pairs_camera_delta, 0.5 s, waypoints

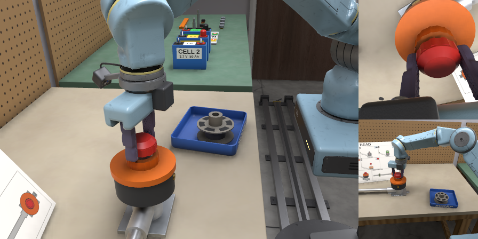R -51 28 558, 3 89 45, -41 42 -81, 45. Camera 426, -3 -89 -46

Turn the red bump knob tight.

position x=+8 y=+1 z=-3 rotation rx=+0.8 ry=+18.6 rz=+9.7 grip=-10
